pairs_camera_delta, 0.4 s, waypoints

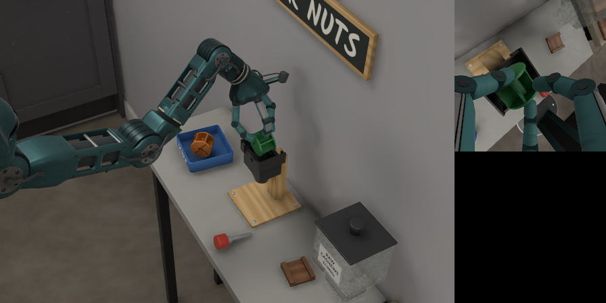R 89 -46 1618, 34 89 31, -58 46 -68, 34, tips 0 -31 152, 11 6 146, -28 16 152. Base. Camera 1343, 0 -73 -69

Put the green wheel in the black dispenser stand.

position x=-2 y=+6 z=+5 rotation rx=+0.0 ry=-0.1 rz=+0.0 grip=-14 thumb thumb_x=+0 thumb_y=+14 thumb_z=-4 index index_x=+0 index_y=+1 index_z=+0 middle middle_x=+17 middle_y=-10 middle_z=-7 | base forward=+0 left=+0 turn_left=+0.0
